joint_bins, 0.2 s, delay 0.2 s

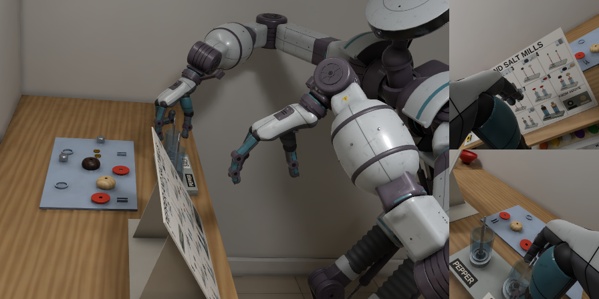R joints 115 78 -90 124 72 -51 43, 642 -294 116, -4 20 -98, 98 21 0, 39, tips 22 18 153, 21 98 155, 9 56 85. L joints 89 56 -36 140 62 -108 62, 563 211 252, 0 0 -100, -100 0 0, 119, tips 22 14 152, 30 -130 154, 6 -130 154. Torso joints 413. Base. Camera 1065 1231 809, -33 -85 -42, -94 30 13

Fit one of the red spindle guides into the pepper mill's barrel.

130 128 130 128 131 125 127 82 128 128 128 128 128 128 128 128 129 128 128 128 128 128 128 128 255 128 128 128 128 128 128 128 128 128 128 128 128 128
